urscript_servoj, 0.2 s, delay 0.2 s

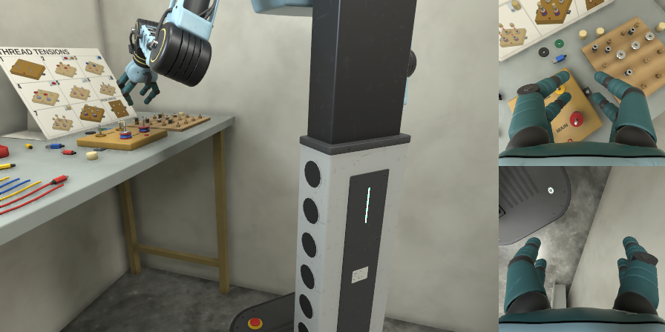R joints -11 5 -12 25 -52 -1 89, 134 -260 528, 22 -1 -98, 88 -42 20, 112, tips 19 -66 131, 19 66 131, -19 66 131, -19 -66 131. L joints -24 21 14 127 14 -66 106, 430 372 959, 62 15 -77, 23 -97 0, 34, tips 19 25 131, 19 -25 131, -19 -25 131, -19 25 131. Torso joints 829. Base. Camera -653 503 1076, 86 -40 -31, -42 -91 -1
servoj([-0.2002, 0.0864, -0.2046, 0.4406, -0.8998, -0.0221, 1.5579]) # right
rq_move(0) # right
set_thumb([0.019, -0.066, 0.131]) # right
set_index([0.019, 0.066, 0.131]) # right
set_middle([-0.019, 0.066, 0.131]) # right
set_ring([-0.019, -0.066, 0.131]) # right
servoj([-0.4236, 0.3625, 0.2359, 2.2196, 0.2477, -1.1590, 1.8560]) # left
rq_move(178) # left
set_thumb([0.019, 0.025, 0.131]) # left
set_index([0.019, -0.025, 0.131]) # left
set_middle([-0.019, -0.025, 0.131]) # left
set_ring([-0.019, 0.025, 0.131]) # left
set_torso([0.829])
set_base([0.000, 0.000, 0.0000])

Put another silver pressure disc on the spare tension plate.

servoj([-0.2048, 0.0927, -0.2248, 0.4506, -0.8867, -0.0282, 1.5654]) # right
servoj([0.0391, 0.2186, -0.0622, 1.8305, -0.0786, -1.2182, 2.0384]) # left
rq_move(179) # left
set_base([0.000, 0.000, -0.0004])
